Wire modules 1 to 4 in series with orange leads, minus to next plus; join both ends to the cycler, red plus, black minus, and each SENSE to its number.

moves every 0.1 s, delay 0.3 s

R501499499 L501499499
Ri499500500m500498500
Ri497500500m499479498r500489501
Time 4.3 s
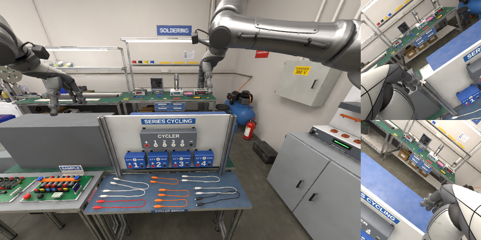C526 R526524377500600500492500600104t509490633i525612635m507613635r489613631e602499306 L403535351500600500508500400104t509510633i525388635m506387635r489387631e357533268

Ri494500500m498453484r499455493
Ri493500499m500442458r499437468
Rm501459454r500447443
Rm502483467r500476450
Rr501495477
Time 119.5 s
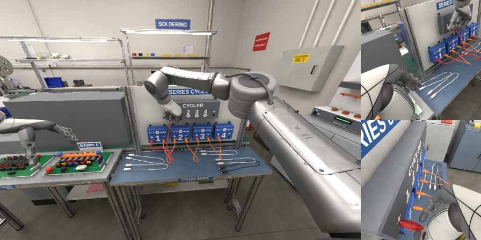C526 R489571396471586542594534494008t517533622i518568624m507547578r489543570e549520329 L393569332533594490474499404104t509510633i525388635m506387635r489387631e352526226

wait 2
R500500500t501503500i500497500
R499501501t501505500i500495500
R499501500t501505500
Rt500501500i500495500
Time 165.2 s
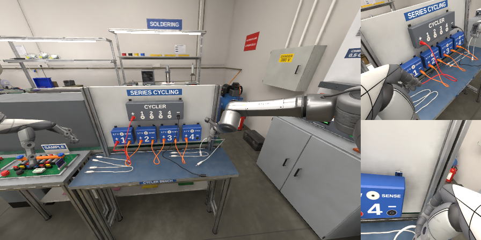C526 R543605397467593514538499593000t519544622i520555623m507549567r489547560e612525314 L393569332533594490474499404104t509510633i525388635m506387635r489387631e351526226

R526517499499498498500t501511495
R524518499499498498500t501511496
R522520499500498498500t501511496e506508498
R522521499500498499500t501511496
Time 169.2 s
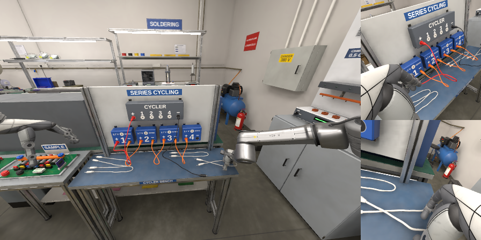C526 R567638382478597509533499594019t516526622i517575624m507547580r489543571e624540309 L393569332533594490474499404104t509510633i525388635m506387635r489387631e351526226

hold
R501499499
hold
R500499499
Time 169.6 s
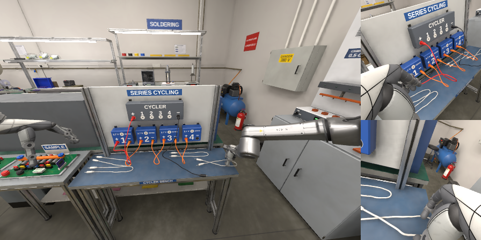C526 R568631382477597509533499594018t516527622i517575624m507547580r489543571e627535305 L393569332533594490474499404104t509510633i525388635m506387635r489387631e351526226

Li498500500m499510500r500504501
Li495500500m498537491r499525499
Li493500500m499558467r499561478
Li494500500m501550450r500563450
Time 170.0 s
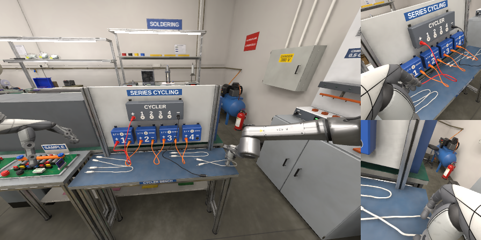C526 R568631382477597509533499594018t516527622i517575624m507547580r489543571e627535305 L393569332533594490474499404104t509510633i524388635m506390635r489388631e351526226

Lm501526461r502538445
Lr502509463
Lm501502493r501501489
Lm501500494r500500496
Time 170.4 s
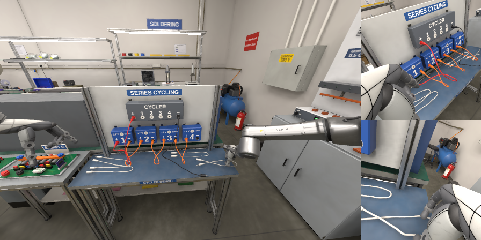C526 R568631382477597509533499594018t516527622i517575624m507547580r489543571e627535305 L393569332533594490474499404075t509510633i518388635m506450594r488454596e351526226

Lm500500496
hold
Lt500498501i499502501
R503491492499501503500t500504500i500496500 Lt501494501i500508501
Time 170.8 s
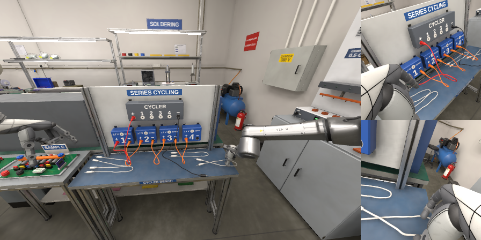C526 R568631382477597509533499594018t516527622i517575624m507547580r489543571e627535305 L393569332533594490474499404074t509510633i517388634m507453581r489457573e351526226

R507478481497503508500t501505500i501495500 Lt502491501i500512501
R509468472495504513500 Lt502490500i500512500
R510464468494504515500t501506498i501494498m500500499r500500499 Lt501493500i500510499
R510463467494504515500t500501500i500499500m500500501r500500501 Li500510495
R510463468494504515500m500500501r500500501 Lt501498499i500510492
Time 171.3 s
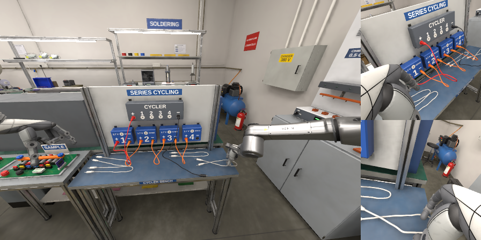C526 R569627378472596507535503594014t516529622i518572624m507547580r489543571e630533300 L393569332533594490474499404065t509505634i517396635m506453580r489457572e352526226

R510464468494504516500m500500501 Lt501494499i500510490
R510464467494504516500 Lt502491496i500509493
R510463467494504515500r500500499 Lt502490492i500510496
R510463467494504515500 Lt503490490i501510499
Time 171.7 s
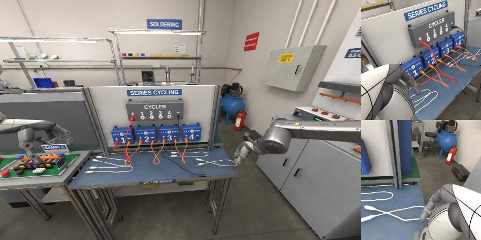C526 R573609363450587502539521590010t517532622i518570624m507547581r489543572e644528276 L393569332533594490474499404048t511497634i517413629m506453580r489457572e351526227

R509464467494504516500 Lt502490492
R509464467494504516500 Lt502490495i501505500
R509466469494504514500 Lt501492498i500504500
R507470473495503512500 Lt501494500
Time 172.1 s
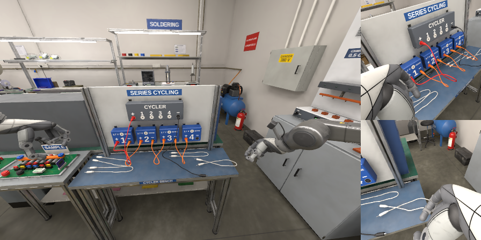C526 R576594351435576500539534585010t517532622i518570624m507547581r489544571e648527260 L393569332533594490474499404030t513485627i517424623m506453580r489457572e351526227

R505480482497501508500e502505477 Lt501495500i500502500
R502491492499500504500
Lt501495500
Lt500498500i500503499
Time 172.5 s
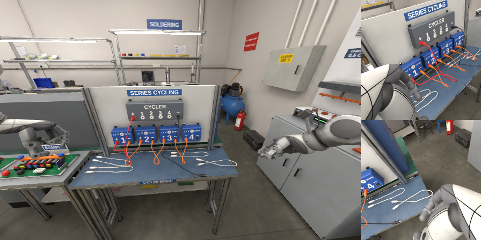C526 R579580338421561499536548580010t517532622i518570624m507547581r489543571e651527241 L392569332533594490474499404018t516475622i518429624m506453580r489457572e351526227

Lt500501500i500501500
Lt500499500 B500495500
Lt501494499i501506498m500500499r500500498 B501482500
Lt500499500i500501500m501500500r500500499 B501468500
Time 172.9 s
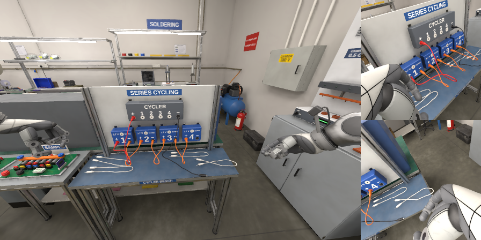C526 R579577336419558498534550579010t517532622i518570624m507547581r489543571e651529238 L392569332533594490474499404012t516470622i518430623m506453580r489457572e351526227

Lt500498499i500502499m501500500 B501462500
Lt500501501i500497501m500500501r500500501 B501467500
Li500498501 B501482500
hold
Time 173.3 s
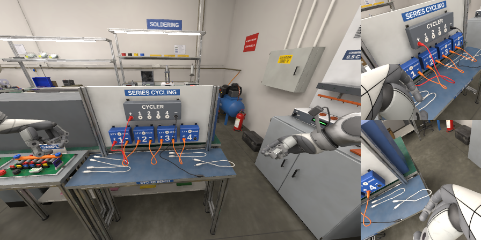C526 R580577336419559499535550579010t517532622i518570624m507547581r489543571e653529239 L393570333534594490474500404007t517467622i519433623m507453579r489457570e353526227

hold
hold
hold
hold
